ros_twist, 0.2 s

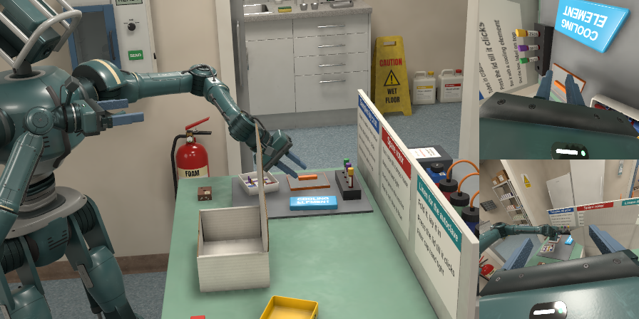R 377 37 1271, 42 90 -7, 90 -43 -2, 110. L 519 498 983, 49 54 -69, -57 -40 -72, 26. Base. Camera 1522 -929 1716, -60 71 -37, 78 63 -7

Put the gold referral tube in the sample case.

right_twist: {linear: {x: 0.000, y: 0.000, z: 0.000}, angular: {x: 0.00, y: 0.00, z: 0.00}}
right_gripper: {position: 0.110}
left_twist: {linear: {x: 0.088, y: 0.033, z: -0.004}, angular: {x: 0.93, y: 0.51, z: -1.03}}
left_gripper: {position: 0.026}
cmd_vel: {linear: {x: 0.000, y: 0.000}, angular: {z: 0.00}}
